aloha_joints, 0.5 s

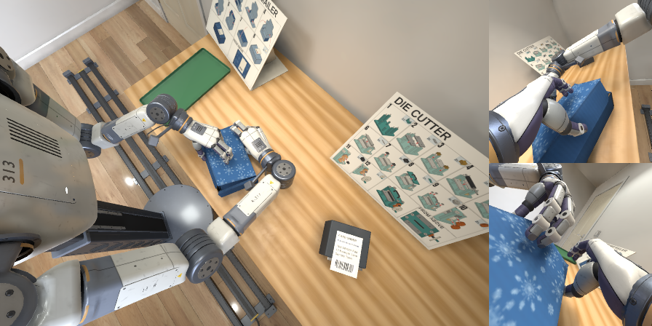R joints 33 8 -32 53 -75 79 85, 509 43 85, -16 66 -73, -10 73 68, 64, tips 11 7 124, 24 86 125, 6 86 125, -10 40 67, -21 39 59. L joints -10 2 -15 121 -144 65 157, 404 -4 117, 6 -42 -91, -73 60 -32, 75, tips 21 0 124, 24 -89 126, 7 -89 125, -10 -41 66, -22 -39 59. Torso joints 800. Base. Camera 429 -281 798, 7 31 -95, 90 -42 -7
[-0.174, 0.028, -0.268, 2.107, -2.521, 1.134, 2.746, 0.78, 0.021, 0.000, 0.124, 0.024, -0.089, 0.126, 0.007, -0.089, 0.125, -0.010, -0.041, 0.066, -0.022, -0.039, 0.059, 0.583, 0.135, -0.563, 0.931, -1.313, 1.383, 1.485, 0.67, 0.011, 0.007, 0.124, 0.024, 0.086, 0.125, 0.006, 0.086, 0.125, -0.010, 0.040, 0.067, -0.021, 0.039, 0.059, 0.800, 0.000, 0.000, 0.000]

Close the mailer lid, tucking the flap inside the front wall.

[-0.170, 0.028, -0.265, 2.101, -2.517, 1.134, 2.742, 0.61, 0.003, -0.012, 0.123, 0.024, -0.089, 0.126, 0.006, -0.090, 0.125, -0.010, -0.041, 0.066, -0.021, -0.039, 0.059, 0.582, 0.135, -0.563, 0.932, -1.313, 1.382, 1.486, 0.66, 0.025, 0.008, 0.124, 0.024, 0.086, 0.125, 0.006, 0.086, 0.125, -0.010, 0.040, 0.067, -0.021, 0.039, 0.059, 0.800, 0.000, 0.000, 0.000]
